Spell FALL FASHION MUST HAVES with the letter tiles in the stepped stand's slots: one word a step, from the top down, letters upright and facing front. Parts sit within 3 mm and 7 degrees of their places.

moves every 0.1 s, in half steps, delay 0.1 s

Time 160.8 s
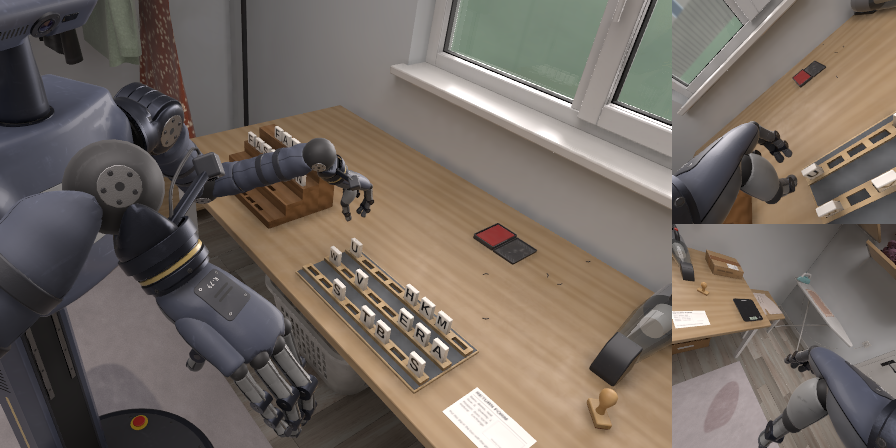C535 R484602329500600500593500463096t515488623i521606624m504606625r487607622l472604602e408589288 L525680518503600504421505439025t515473624i524433626m506433625r490460566l479461559e432667520

L567516418
L567516418
L567516418
L567518418500502497500e568498448
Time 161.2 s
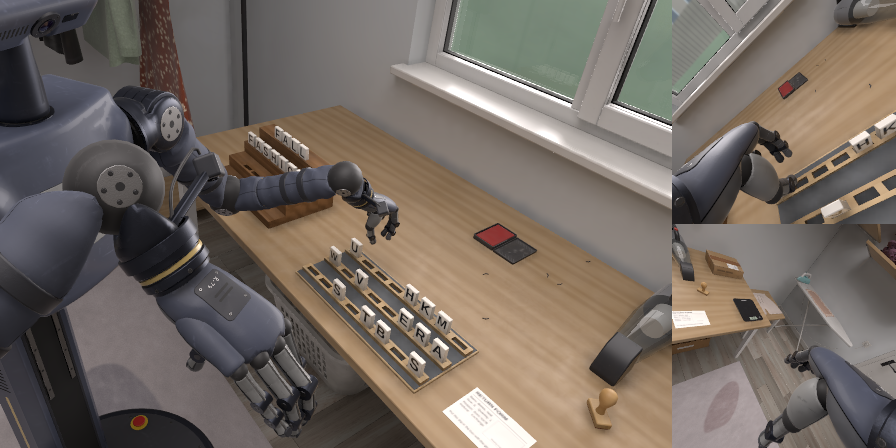C535 R484602329500600500593500463096t515488623i521606624m504606625r487607622l472604602e408589288 L540684500504600505420506440025t515473624i524433626m506433625r490460566l479461559e448669511

L567518418
L569516419
L567516418
L567516418500502497500
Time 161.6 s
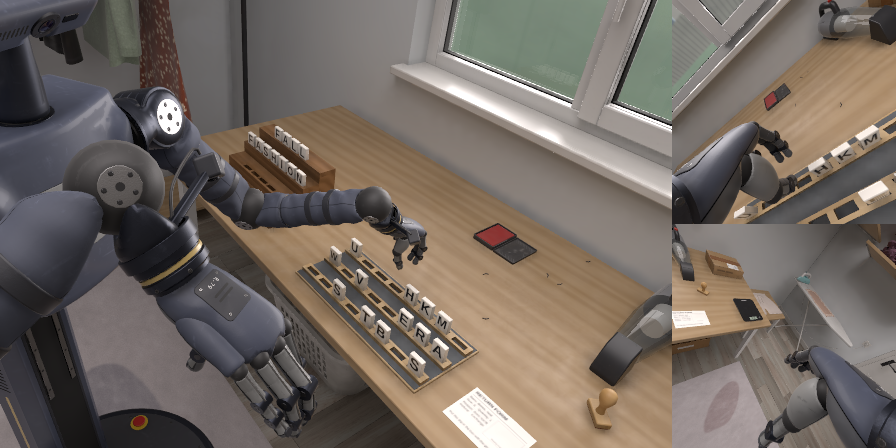C535 R484602329500600500593500463096t515488623i521606624m504606625r487607622l472604602e408589288 L555687482505600505420507440025t515473624i524433626m506433625r490460566l479461559e463668497

L567516418
L561520426
L549524440
L534526460
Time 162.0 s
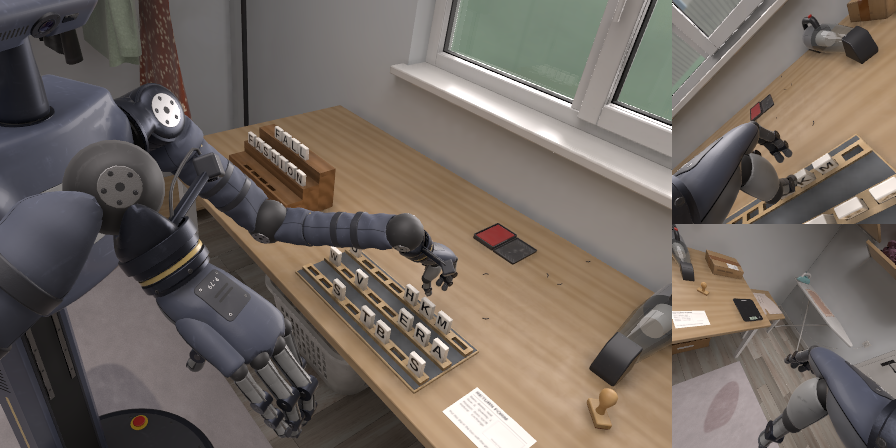C535 R484602329500600500593500463096t515488623i521606624m504606625r487607622l472604602e408589288 L569690465506600506420508441025t515473624i524433626m506433625r490460566l479461559e474664481

L520526477
L508524491
L503520497
L500514500
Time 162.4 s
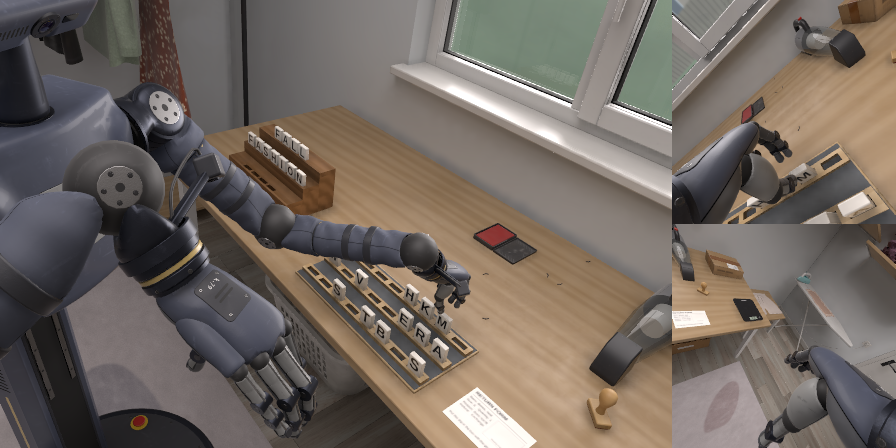C535 R484602329500600500593500463096t515488623i521606624m504606625r487607622l472604602e408589288 L574695459506600505420508441025t515473624i524433626m506433625r490460566l479461559e478662475

hold
hold
hold
L498518501
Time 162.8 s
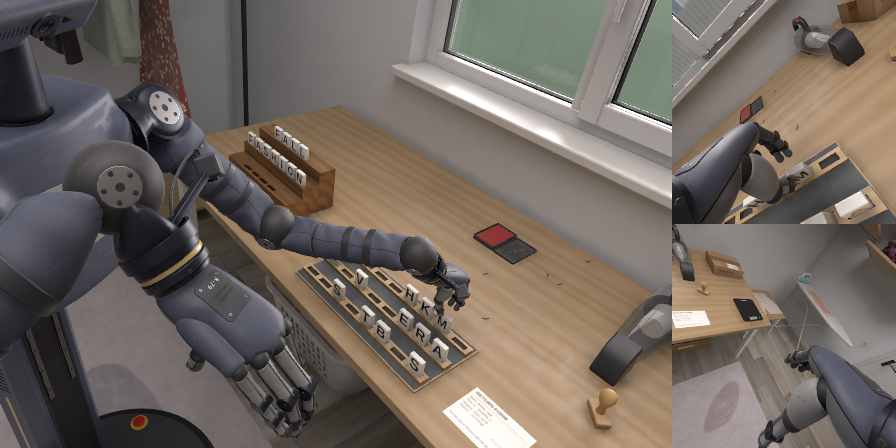C535 R484602329500600500593500463096t515488623i521606624m504606625r487607622l472604602e408589288 L574697459506600505420508441025t515473624i524433626m506433625r490460566l479461559e477662474

L498534501
L500544500
L500544500499500498500t500497500i500503500m500503500
L499536498t501496499i500503499m500502499
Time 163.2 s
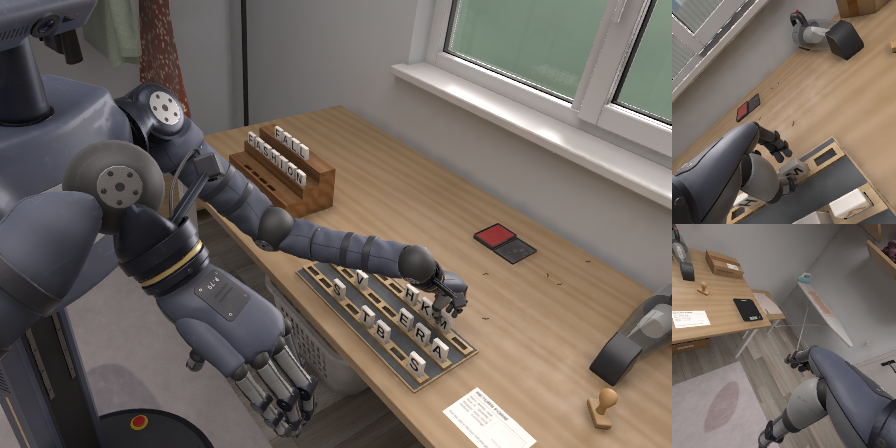C535 R484602329500600500593500463096t515488623i521606624m504606625r487607622l472604602e408589288 L574703459506600505420508441025t515473624i524433626m506433625r490460566l479461559e477663474

L499524498t500497500i500502500m500502500
Lt501496499i500503499m500502499
L500504500t500500501i500500501m500501500
Lt500497500i500502500m500501500r500500499
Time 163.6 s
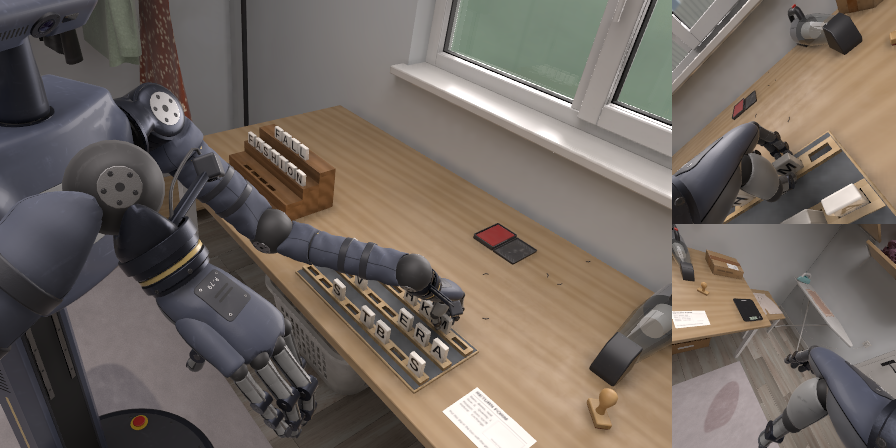C535 R484602329500600500593500463096t515488623i521606624m504606625r487607622l472604602e408589288 L574707459507600505420508441017t515469624i524437625m506436625r490460566l479461559e476664473

Lt500500501i500502500m500502501r500499500
Lt500496500i500506500m500504501
Lt500496500m500504500
Lt500495500i500505500m500505500
Lt500501500i500501500m500505500
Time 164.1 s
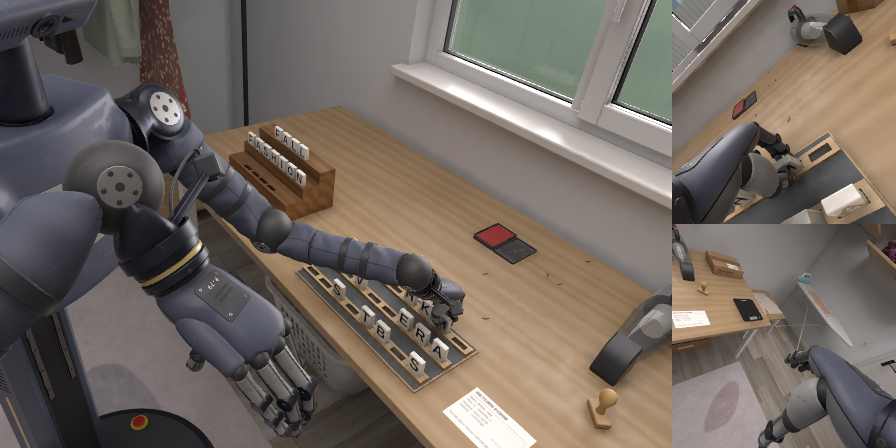C535 R484602329500600500593500463096t515488623i521606624m504606625r487607622l472604602e408589288 L574707459507600505420508441011t515466624i524441626m506440626r490459566l479461559e476664473

Lt500499499i499503499m500501499
Lt500492497i499505498m500502498r500500499
Lt501486496i499506498m500503498r500500497l500500497
Lt502484495i499507498m500505498
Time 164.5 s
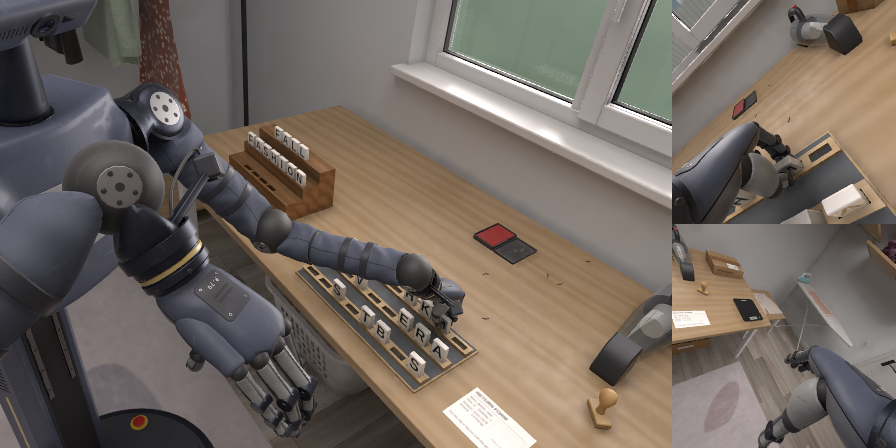C535 R484602329500600500593500463096t515488623i521606624m504606625r487607622l472604602e408589288 L574707459507600505420508441009t515466624i524443626m506442625r490459566l479461559e476664473

Lr500500497
L500498500i498508497m500506497r500500497l501499498
L500492500t501487496l501499498
L500488500r500500497l501499498
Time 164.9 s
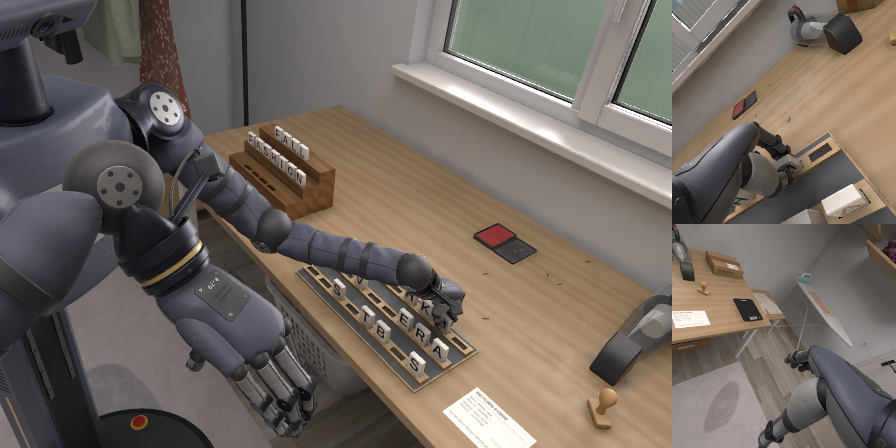C535 R484602329500600500593500463096t515488623i521606624m504606625r487607622l472604602e408589288 L574707459507600505420508441007t515464624i524442626m506442625r490459562l479460556e476664473

L500486500l500500498
L500480500r500499497l500500498
L500472500
L501456502t502486495r500499498l500499498e512488511
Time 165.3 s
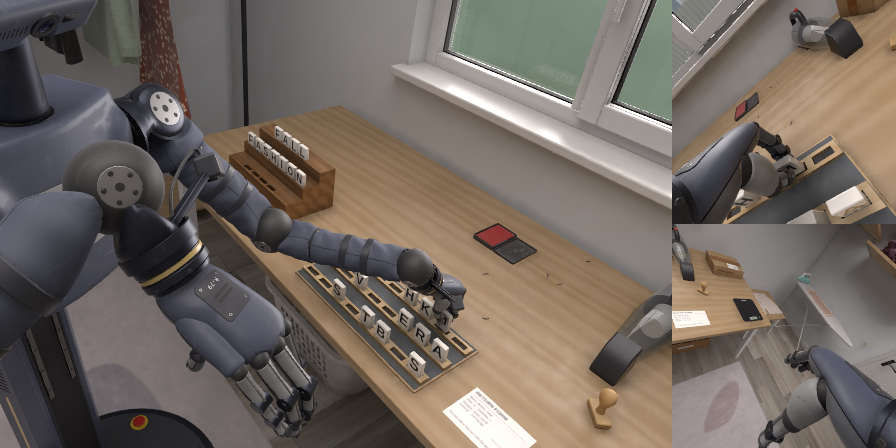C535 R484602329500600500593500463096t515488623i521606624m504606625r487607622l472604602e408589288 L574703459507600505420508441007t515465624i524443626m506442625r490459559l479460553e476664474

L498442504
L485438517r499499498
L470446529
L449462551
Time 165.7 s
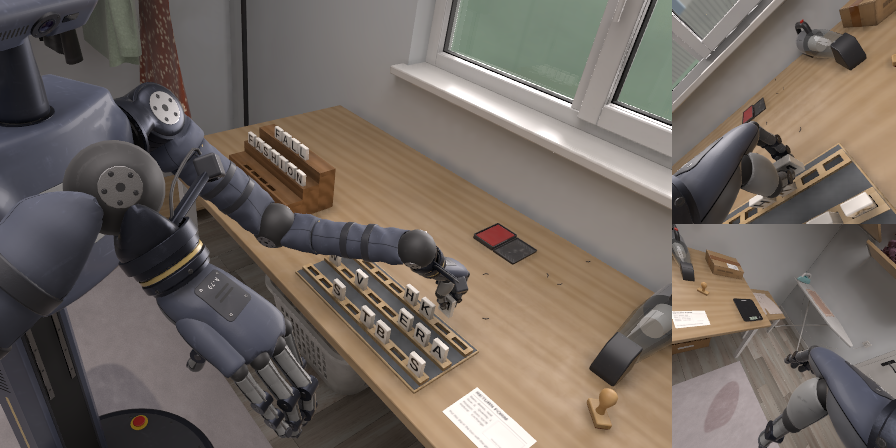C535 R484602329500600500593500463096t515488623i521606624m504606625r487607622l472604602e408589288 L573692460507600505420509441007t515464624i524443626m506442625r490458557l479459552e477663477

L433480569
L423494580
L421498581
L421500581e434512578
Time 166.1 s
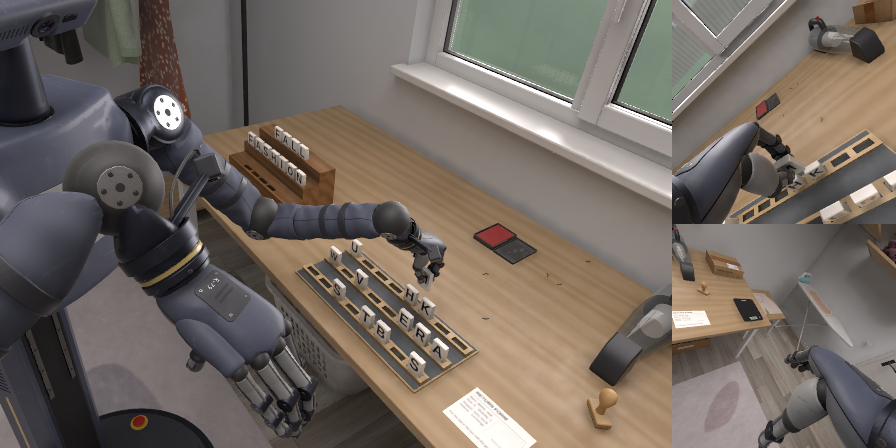C535 R484602329500600500593500463096t515488623i521606624m504606625r487607622l472604602e408589288 L560686473507600505420509441007t515464624i524443626m506442625r490458556l478459551e467668490

L420500579e432504578
L420500579503500503500
L421500581
L421500581501500504500
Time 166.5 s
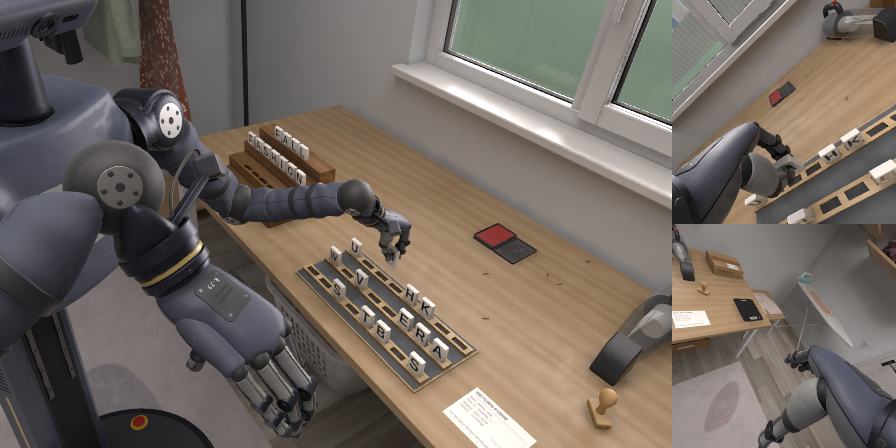C535 R484602329500600500593500463096t515488623i521606624m504606625r487607622l472604602e408589288 L543685491507600505420509441007t515464624i524443626m506442625r490458556l478459551e451670507

L422498578502498506500
L423498580504498505500
L423500580504500505500
L422500578504500505500
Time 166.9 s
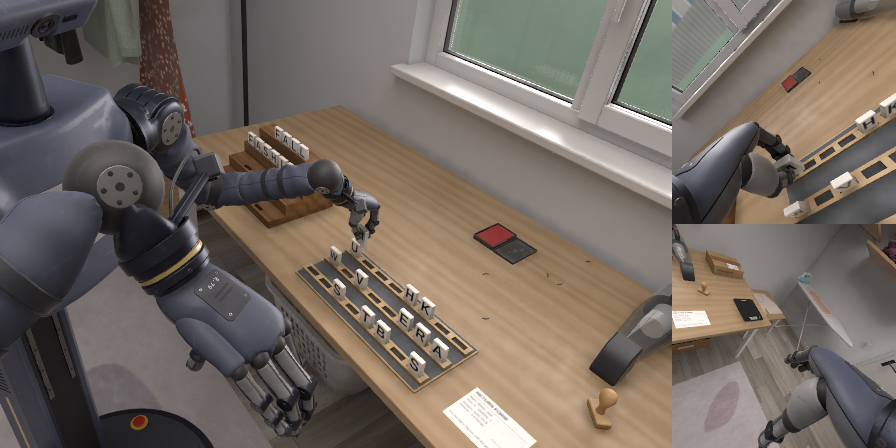C535 R484602329500600500593500463096t515488623i521606624m504606625r487607622l472604602e408589288 L526684508504600507420507441007t515464624i524443626m506442625r490458556l478459551e433668518

L422500578504500505500e414480528
L422500578504500505500e415476522
L422500578504498505500e416476513
L423500580505498506500
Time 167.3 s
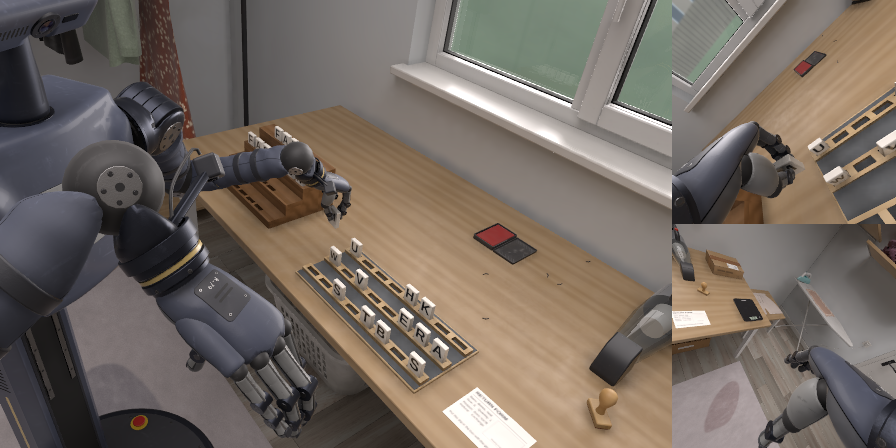C535 R484602329500600500593500463096t515488623i521606624m504606625r487607622l472604602e408589288 L509684526501600509419506441007t515464624i524443626m506442625r490458556l478459551e413665524

L424500581505500506500
L427500582504500505500
L428500583504500505500
L429502585504500505500
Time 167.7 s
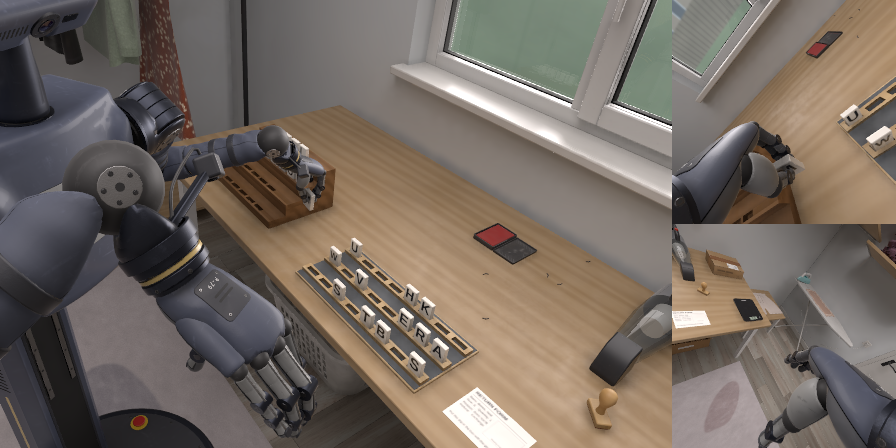C535 R484602329500600500593500463096t515488623i521606624m504606625r487607622l472604602e408589288 L492683543498599512419505441007t515464624i524443626m506442625r490458556l478459551e396660524

L431502586504498505500
L432502588504498505500
L433502589504500505500e468488489
L433504589504500505500e476494489
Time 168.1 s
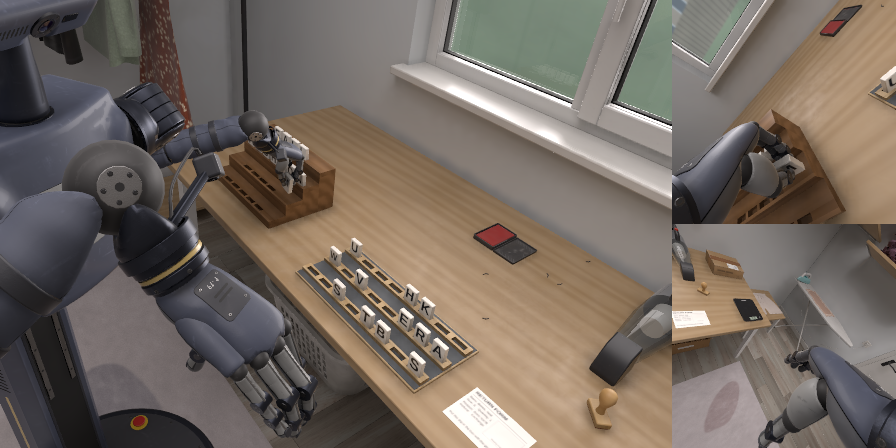C535 R484602329500600500593500463096t515488623i521606624m504606625r487607622l472604602e408589288 L477683562494599514420504441007t515464624i524443626m506442625r490458556l478459551e384654523

L434502587e484498490
L432502588503500503500t503486496r500499499e491500492
L432502588
L433502589e498492507
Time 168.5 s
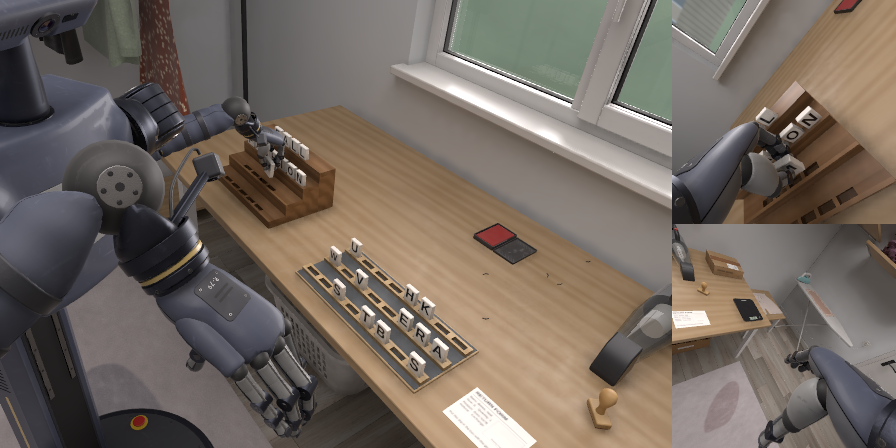C535 R484602329500600500593500463096t515488623i521606624m504606625r487607622l472604602e408589288 L463683582492598516419503441007t515464624i524443626m506442625r490458556l478459551e380654520

L435502588503498500500e508498509
L443508576e507494512
L453512560501500502500e503486516
L468516541
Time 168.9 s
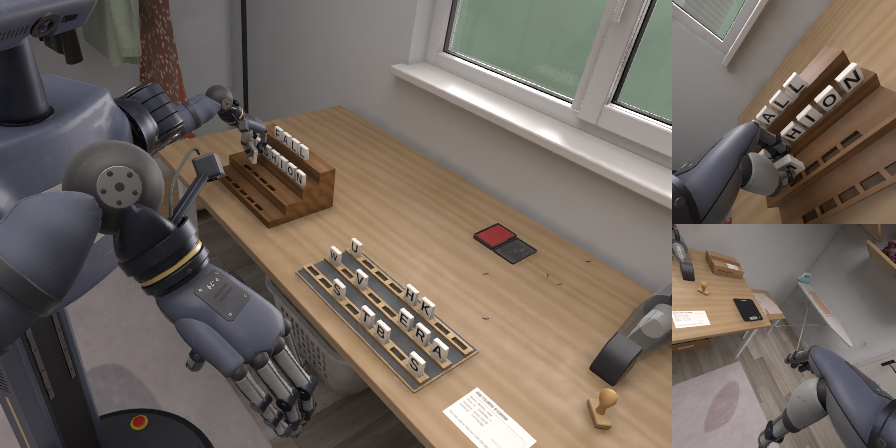C535 R484602329500600500593500463096t515488623i521606624m504606625r487607622l472604602e408589288 L449683600491598516420503440007t516464624i524443626m506442625r490457556l478459551e381653522

L482522522
L495520509
L498516501
L500510500
